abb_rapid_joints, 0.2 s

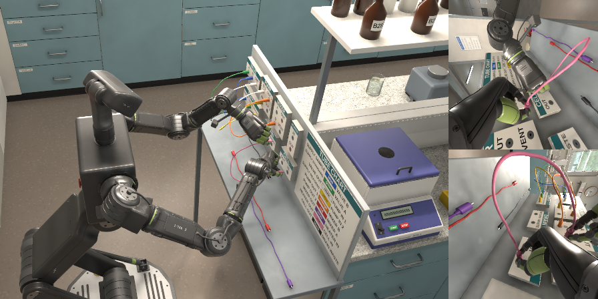R joints 61 20 -51 85 53 -53 -59, 651 -16 118, 78 0 -62, 0 100 -1, 2, tips 15 34 124, 16 57 125, 7 45 63, -10 43 56, -22 42 51. L joints 60 14 -27 95 48 -80 -62, 614 52 223, 77 2 -64, -2 100 0, 1, tips 15 -35 125, 16 -58 125, 7 -45 63, -10 -42 56, -22 -42 51. Torso joints 369. Base. Camera 2 -1218 1373, 25 71 -66, 96 -27 7
T_ROB_R: MoveAbsJ [61.3,20.3,-51.1,84.8,53.0,-52.7,-59.2], vmax, fine, tool0;
T_ROB_R: g_MoveTo 2.5;
T_ROB_R: Set_thumb [15.4,33.9,124.0];
T_ROB_R: Set_index [16.4,57.3,125.2];
T_ROB_R: Set_middle [6.9,45.4,62.6];
T_ROB_R: Set_ring [-10.5,42.8,55.9];
T_ROB_R: Set_little [-21.9,41.6,50.6];
T_ROB_L: MoveAbsJ [60.0,13.6,-27.1,95.4,48.3,-80.2,-62.1], vmax, fine, tool0;
T_ROB_L: g_MoveTo 1.1;
T_ROB_L: Set_thumb [14.7,-35.4,124.6];
T_ROB_L: Set_index [15.8,-57.9,125.4];
T_ROB_L: Set_middle [6.6,-45.1,62.6];
T_ROB_L: Set_ring [-9.8,-42.1,56.4];
T_ROB_L: Set_little [-22.0,-41.6,51.2];
Set_torso [369.4];
Set_base [0.0,0.0,0.0];

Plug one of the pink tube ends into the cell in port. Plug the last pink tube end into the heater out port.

T_ROB_R: MoveAbsJ [61.2,20.4,-51.1,85.0,52.5,-52.4,-59.0], vmax, fine, tool0;
T_ROB_R: g_MoveTo 0.0;
T_ROB_R: Set_thumb [17.0,46.4,120.1];
T_ROB_R: Set_index [17.7,46.5,121.4];
T_ROB_R: Set_middle [6.8,44.9,62.7];
T_ROB_R: Set_ring [-10.6,42.5,55.9];
T_ROB_R: Set_little [-21.4,41.6,50.5];
T_ROB_L: MoveAbsJ [59.9,13.6,-27.1,95.5,48.2,-80.2,-62.0], vmax, fine, tool0;
T_ROB_L: g_MoveTo 0.0;
T_ROB_L: Set_thumb [16.5,-49.2,120.4];
T_ROB_L: Set_index [17.8,-44.5,120.5];
T_ROB_L: Set_middle [6.6,-44.6,62.7];
T_ROB_L: Set_ring [-9.9,-42.3,56.3];
T_ROB_L: Set_little [-21.4,-40.8,51.8];
Set_base [0.0,0.1,0.0];
